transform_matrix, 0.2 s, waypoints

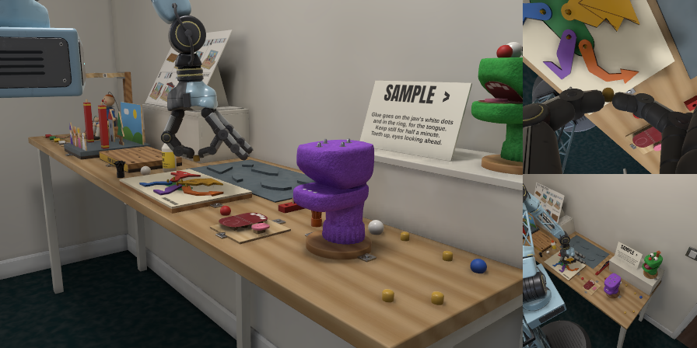R 408 355 104, 4 -3 -100, 92 -39 5, 8, tips 0 -18 158, 30 119 162, 0 13 160, -30 114 166. Camera 186 -746 313, 32 92 -22, 94 -33 -1
matrix: 0.387 0.921 0.042 0.408 0.922 -0.386 -0.031 0.355 -0.012 0.051 -0.999 0.104; gripper: 0.008; thumb: 0.000 -0.018 0.158; index: 0.030 0.119 0.162; middle: 0.000 0.013 0.160; ring: -0.030 0.114 0.166

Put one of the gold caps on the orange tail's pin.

matrix: 0.215 0.976 0.046 0.395 0.977 -0.215 -0.014 0.395 -0.004 0.048 -0.999 0.075; gripper: 0.005; thumb: 0.000 -0.018 0.157; index: 0.030 0.120 0.161; middle: 0.000 0.012 0.159; ring: -0.030 0.120 0.161
